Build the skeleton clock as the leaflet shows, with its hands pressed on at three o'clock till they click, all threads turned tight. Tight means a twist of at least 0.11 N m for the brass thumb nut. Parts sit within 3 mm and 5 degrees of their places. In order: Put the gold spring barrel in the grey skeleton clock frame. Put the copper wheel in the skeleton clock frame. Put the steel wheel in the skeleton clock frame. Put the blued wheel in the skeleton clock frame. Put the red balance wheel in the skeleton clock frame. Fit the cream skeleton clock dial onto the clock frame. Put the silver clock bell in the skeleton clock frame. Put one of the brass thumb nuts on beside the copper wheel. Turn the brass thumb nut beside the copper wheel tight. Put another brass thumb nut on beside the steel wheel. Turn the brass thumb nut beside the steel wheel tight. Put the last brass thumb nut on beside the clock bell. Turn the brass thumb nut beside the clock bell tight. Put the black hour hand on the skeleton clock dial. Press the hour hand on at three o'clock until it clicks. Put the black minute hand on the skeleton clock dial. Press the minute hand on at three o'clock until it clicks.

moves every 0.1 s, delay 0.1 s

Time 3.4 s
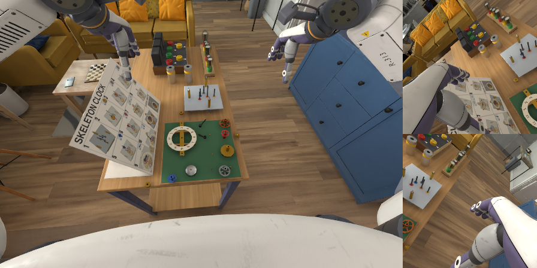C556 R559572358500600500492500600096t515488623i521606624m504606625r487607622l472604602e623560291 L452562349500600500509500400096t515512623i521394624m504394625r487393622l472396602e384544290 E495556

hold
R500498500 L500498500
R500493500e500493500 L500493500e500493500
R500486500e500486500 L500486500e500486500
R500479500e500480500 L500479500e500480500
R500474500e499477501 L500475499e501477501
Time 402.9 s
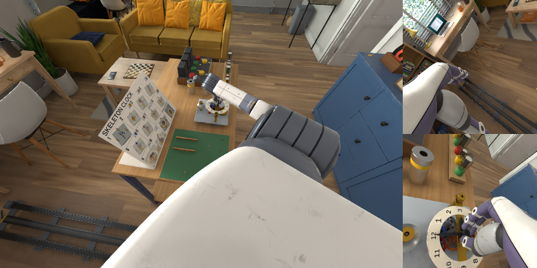C555 R524658413500600500560500580007t515535624i524558625m506556625r490540563l479539557e567605333 L381563276500600500578500438096t515512623i521394624m504394625r487393622l472396602e376544186 E448555

R500497500
R500497500
R500497500
hold
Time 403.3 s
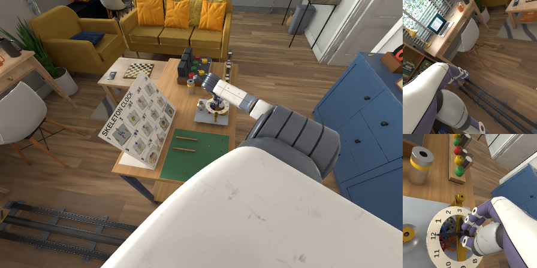C555 R524657413500600500560500580007t515535625i523557625m506555626r490541561l479540556e567604333 L381563276500600500578500438096t515512623i521394624m504394625r487393622l472396602e376544186 E448555

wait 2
Rt500504499i500499500m500498499
R501499499t500501500m500499500
Rt500499500i500501500m500501500
R501498499t500497500i500503500m500504500
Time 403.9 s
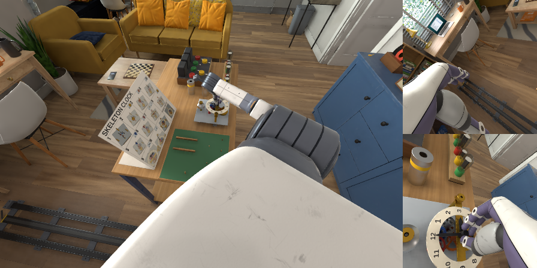C555 R524657413500600500560500580007t515535625i524558625m506555626r490541561l479540556e568604333 L381563276500600500578500438096t515512623i521394624m504394625r487393622l472396602e376544186 E448555

R500491500t500495500i500505500m500506500
R500483500i500505500m500507500r500500502l500500502
R500474500t500498500i500502500l500499502
R500468499i500501500l500499503
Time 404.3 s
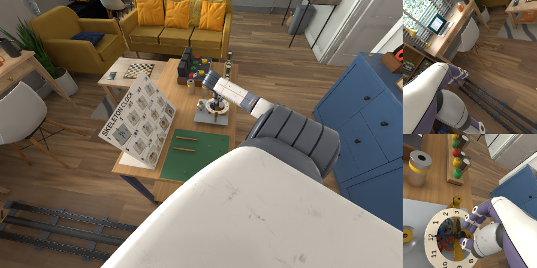C555 R524653413500600500560500580017t515530625i524562625m506561626r490541562l479540556e568603333 L381563276500600500578500438096t515512623i521394624m504394625r487393622l472396602e376544186 E448555

R500467500r500500502l500500502
R500472500l500500502
R500483500
R500493500r500499501
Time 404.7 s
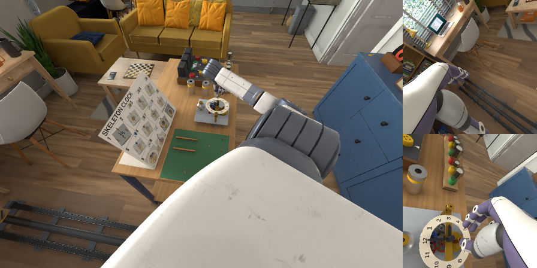C555 R524641413500600500560500580019t515530625i524563625m506563626r490541564l478539559e570599336 L381563276500600500578500438096t515512623i521394624m504394625r487393622l472396602e376544186 E448555

hold
Rr500499501
hold
hold
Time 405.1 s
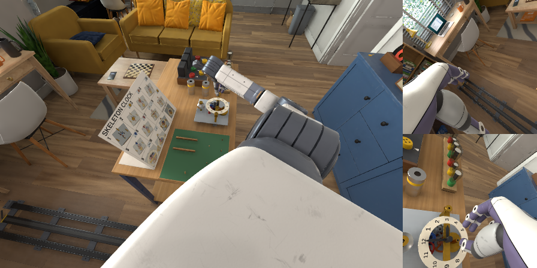C555 R524639413500600500560500580019t515530625i524563625m506563626r490540566l478539560e570599336 L381563276500600500578500438096t515512623i521394624m504394625r487393622l472396602e376544186 E448555

hold
hold
hold
hold
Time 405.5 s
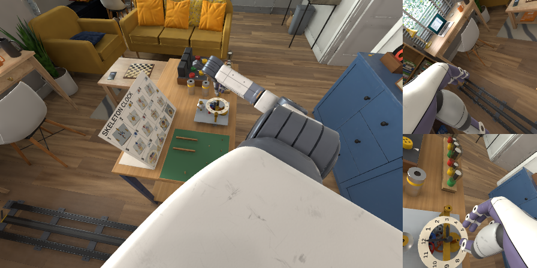C555 R524639413500600500560500580019t515530625i524563625m506563626r490540566l478539560e570599336 L381563276500600500578500438096t515512623i521394624m504394625r487393622l472396602e376544186 E448555

hold
hold
hold
hold
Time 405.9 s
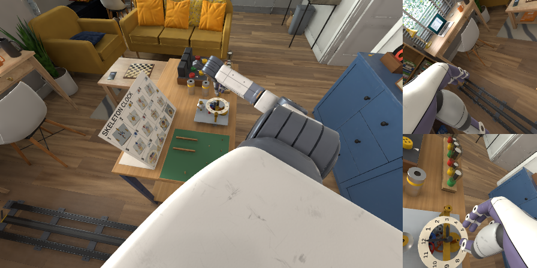C555 R524639413500600500560500580019t515530625i524563625m506563626r490540566l478539560e570599336 L381563276500600500578500438096t515512623i521394624m504394625r487393622l472396602e376544186 E448555

done
